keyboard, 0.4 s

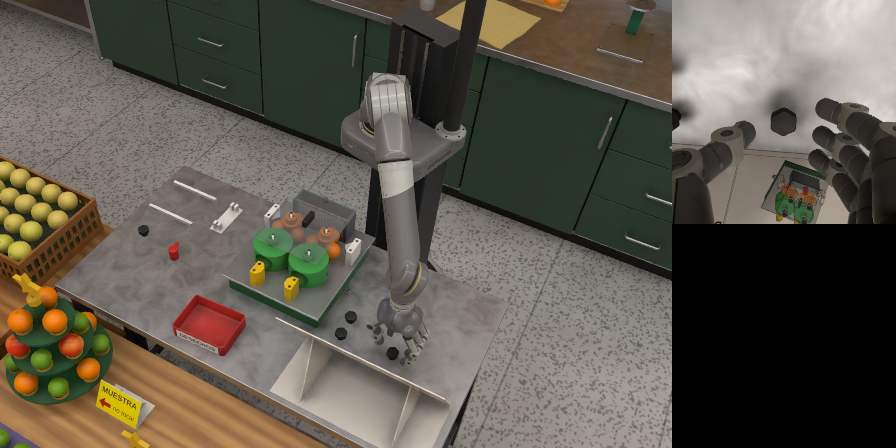R 210 1513 1035, 0 100 0, 90 0 -44, 58, tips 0 -42 176, 30 39 178, 0 40 178, -30 39 178. Base. Camera 1572, 3 72 70, 100 -4 0

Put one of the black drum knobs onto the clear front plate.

> f25 w1 x11 thumb 0 7 0 index 0 -5 0 middle 0 -6 0 ring 0 -6 0
